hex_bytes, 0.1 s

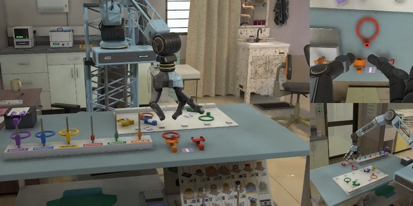R 50 413 1311, 3 100 1, 99 -3 17, 27, tips 0 -26 176, 30 121 161, 0 24 178, -30 125 157. Base. Camera 524, 0 27 96, 100 1 0

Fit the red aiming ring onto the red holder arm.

81182088F800800800D19800800800800800800800800800800800800800800800
